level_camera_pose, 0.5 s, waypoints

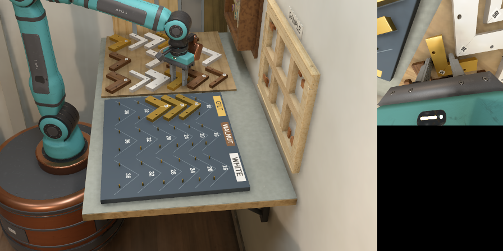R -34 921 1428, 0 100 0, -80 0 60, 42. Camera 946, 0 62 78, 100 0 0
R492730607500600500420500560042

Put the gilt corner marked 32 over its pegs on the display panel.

R492728607500600500420500560000
